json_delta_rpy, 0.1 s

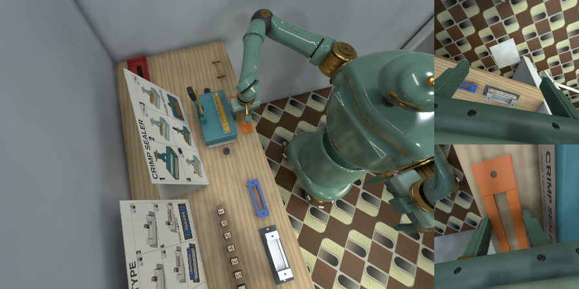R 520 -259 14, 0 0 -100, 99 -13 0, 47. L 381 239 277, 0 0 -100, 0 100 0, 110. Base. Camera 794 144 876, -13 -35 -93, -92 39 -2

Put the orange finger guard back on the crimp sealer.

{"right": {"position": {"x": 0.3, "y": 0.0, "z": 10.0}, "grip": 0.34}}
